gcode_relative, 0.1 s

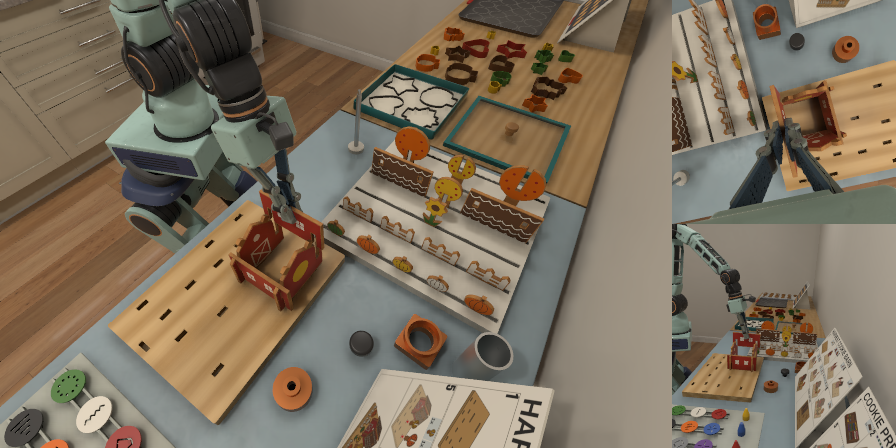R 364 -246 162, 25 -11 -96, -38 -92 0, 6. Base. Camera 518 -594 609, -12 60 -79, 98 21 0

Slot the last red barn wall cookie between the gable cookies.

G91 G1 X0.2 Y0.0 Z-7.4 A0.0 B0.0 C0.0 S3.8
